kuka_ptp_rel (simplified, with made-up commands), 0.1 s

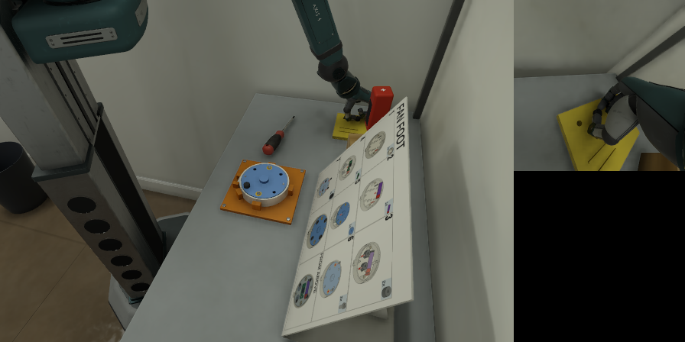R joints -2 90 66 -13 0, 692 33 10, 0 0 -100, 100 3 0, 4, tips 18 32 106, 18 60 108, 6 43 74. Torso joints 839. Base. Camera 248 -704 632, 11 69 -71, 98 -21 -5

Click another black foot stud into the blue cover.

GRIP(0.0)
SET_thumb({thumb_x -0.8, thumb_y -1.3, thumb_z 0.6})
SET_index({index_x -1.0, index_y 0.9, index_z 0.6})
